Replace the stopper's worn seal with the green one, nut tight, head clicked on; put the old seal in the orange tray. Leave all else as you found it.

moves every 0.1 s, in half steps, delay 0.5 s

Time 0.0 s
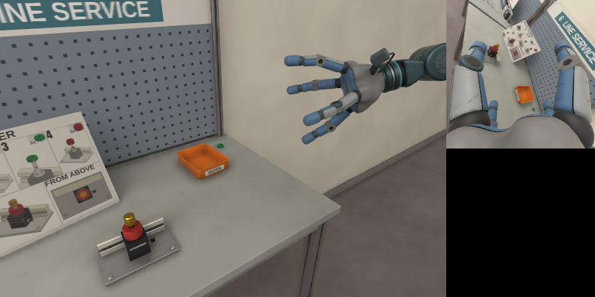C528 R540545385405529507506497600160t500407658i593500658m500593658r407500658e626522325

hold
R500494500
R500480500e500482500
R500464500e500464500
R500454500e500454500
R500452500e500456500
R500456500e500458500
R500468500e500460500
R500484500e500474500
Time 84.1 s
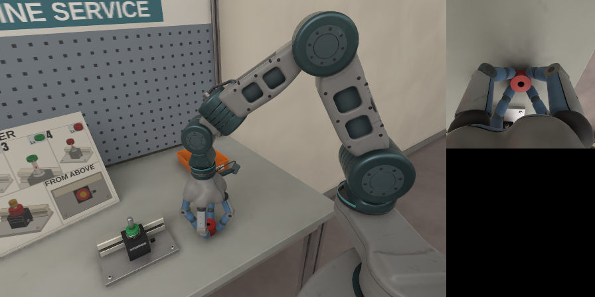C528 R485624376500600500485500401036t500474657i527500658m500528657r473500657e541514366

R496420499500470500500
R490414497500464500500
R483416492500462500500
R471426490500462498500
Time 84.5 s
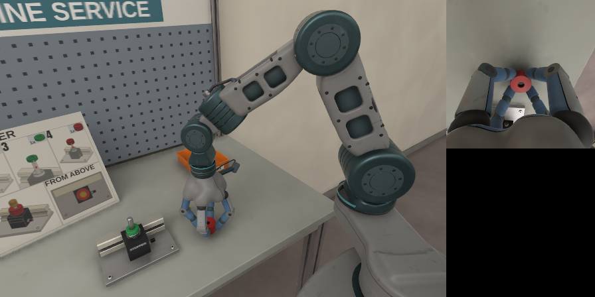C528 R485620376500600500489500401034t500475656i526500657m500528657r473500657e542513365

R459438487500462498500
R444452479500462498500
R433464475500460500500
R421478470500460500500
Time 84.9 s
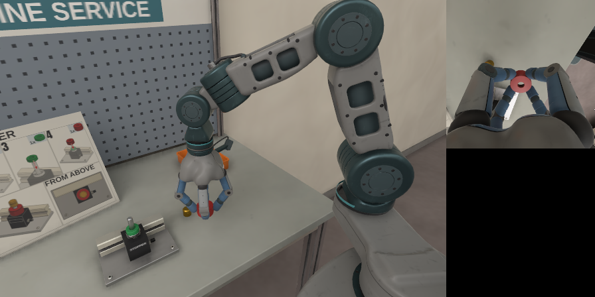C528 R483603375499600500513500401034t500475656i526500657m500528657r473500657e549509363

R412490466500462500500
R404498463500462500500
R402502463500462500500
R413514468500466502500
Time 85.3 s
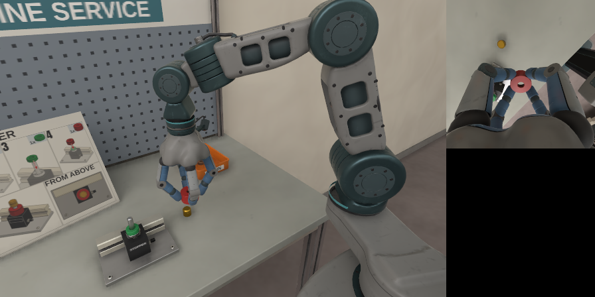C528 R472592371500600500541500409034t500475656i526500657m500528657r473500657e542510362

R429528473500472502500
R458538484502484502500
R483540494502494502500t500529483m500455467
R500526500
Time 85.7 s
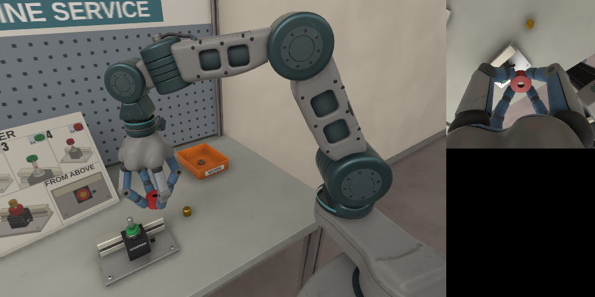C528 R453591363501600500565499424034t500475656i526500657m500528657r473500657e523515359

hold
hold
R500500500
hold
